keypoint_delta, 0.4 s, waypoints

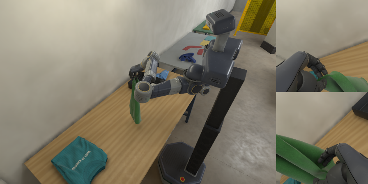R 49 863 961, -83 29 -48, -40 30 87, 36, tips 15 21 124, 24 72 125, 6 72 125, -10 40 66, -22 39 60. L -24 660 952, -8 100 2, 97 8 -25, 4, tips 12 -40 122, 23 -60 125, 6 -58 125, -10 -43 56, -22 -42 51. Base. Camera 1987, 0 64 77, 100 0 0

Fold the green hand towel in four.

R500500501500500500500500500t500499500i500500500m500500500r500500500l500501500 L500500501496499501505500499t504489496i499508497m500507497r500500500l501501501 B500500500
